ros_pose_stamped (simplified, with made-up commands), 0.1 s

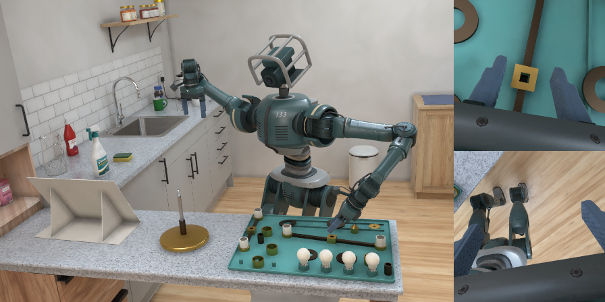R 330 -262 437, 0 0 -100, 0 -100 0, 110. L 276 414 72, 25 -57 -78, -92 -40 0, 50. Base. Camera 1594 1310 920, -64 -70 -32, -72 69 -9
right_pose: {position: {x: 0.3299, y: -0.2615, z: 0.4373}, orientation: {x: -1.000, y: 0.000, z: 0.000, w: 0.000}}
right_gripper: {position: 0.1100}
left_pose: {position: {x: 0.2764, y: 0.4136, z: 0.0718}, orientation: {x: 0.789, y: -0.518, z: 0.276, w: 0.179}}
left_gripper: {position: 0.0501}
base: {forward: 0.0000, left: 0.0000, turn_left: 0.000}

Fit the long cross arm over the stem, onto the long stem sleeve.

right_pose: {position: {x: 0.3302, y: -0.2615, z: 0.4371}, orientation: {x: -1.000, y: 0.000, z: 0.000, w: 0.000}}
left_pose: {position: {x: 0.2767, y: 0.4131, z: 0.0658}, orientation: {x: 0.788, y: -0.521, z: 0.274, w: 0.181}}
